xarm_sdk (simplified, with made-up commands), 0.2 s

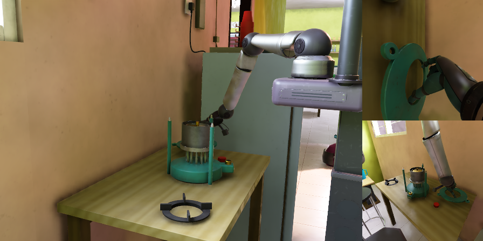R 635 -274 65, 46 -39 -80, 65 76 0, 67, tips 22 -14 122, 21 92 126, 7 43 74, -10 40 66, -21 39 59. Base. Camera -120 1161 470, 50 -85 -18, -86 -51 2
arm.set_servo_cartesian([635.2, -274.0, 64.8, -179.9, 37.2, 139.9])
arm.set_gripper_position(593)
arm.move_thumb(21.9, -14.3, 121.8)
arm.move_index(21.2, 92.0, 126.3)
arm.move_middle(6.5, 43.2, 74.2)
arm.move_ring(-9.9, 40.0, 65.8)
arm.move_little(-21.1, 39.2, 59.1)
base.move(0.0, 0.0, 0.0)

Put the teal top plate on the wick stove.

arm.set_servo_cartesian([635.3, -274.1, 70.6, -179.9, 37.2, 139.9])
arm.set_gripper_position(850)
arm.move_thumb(21.1, -35.8, 109.8)
arm.move_index(21.4, 114.2, 120.0)
arm.move_middle(6.6, 43.2, 74.3)
arm.move_ring(-10.0, 39.9, 65.7)
arm.move_little(-21.0, 39.7, 58.5)
